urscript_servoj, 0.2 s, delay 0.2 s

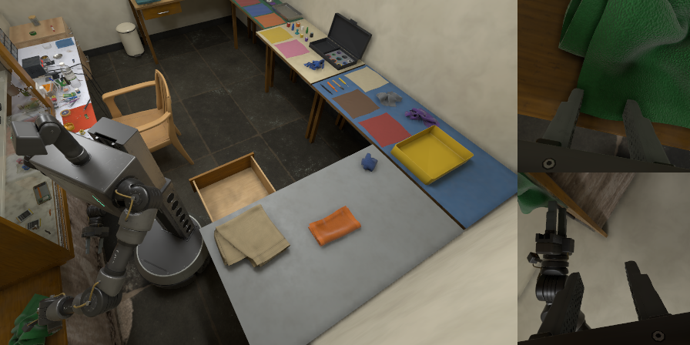R joints -43 6 -12 117 -16 0 -54, 282 -98 760, 83 50 -24, -51 50 -70, 44. L joints 63 4 -95 65 -39 -30 -81, 603 -47 721, 40 -30 -86, -60 -80 0, 42. Torso joints 732. Base. Camera 310 816 2038, -52 -22 -83, -39 92 1
servoj([-0.7472, 0.1134, -0.2160, 2.0506, -0.2809, 0.0002, -0.9458]) # right
rq_move(154) # right
servoj([1.0952, 0.0618, -1.6629, 1.1417, -0.6891, -0.5265, -1.4202]) # left
rq_move(158) # left
set_torso([0.732])
set_base([0.000, 0.000, 0.0000])

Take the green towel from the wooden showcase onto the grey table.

servoj([1.0912, 0.0461, -1.6680, 1.1062, -0.6763, -0.5113, -1.4343]) # left
set_base([0.000, 0.000, -0.0005])
